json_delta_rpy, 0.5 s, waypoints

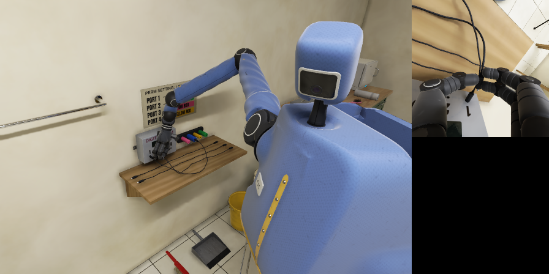R 459 -767 987, 22 19 -96, 46 85 27, 4, tips 0 -14 158, 15 13 159, -15 12 160. Base. Camera 418 520 1778, -15 -88 -45, -99 15 3

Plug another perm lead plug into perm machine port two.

{"arm": {"position": {"x": -15.8, "y": -35.4, "z": -22.6}, "rotation": {"roll": 4.1, "pitch": -1.4, "yaw": -20.8}, "grip": 0.00, "thumb": {"thumb_x": 0.0, "thumb_y": 13.8, "thumb_z": -9.2}, "index": {"index_x": 0.0, "index_y": -10.6, "index_z": -5.7}, "middle": {"middle_x": 0.0, "middle_y": -12.9, "middle_z": -7.1}}, "base": {"forward": -0.1, "left": 0.0, "turn_left": 0.0}}
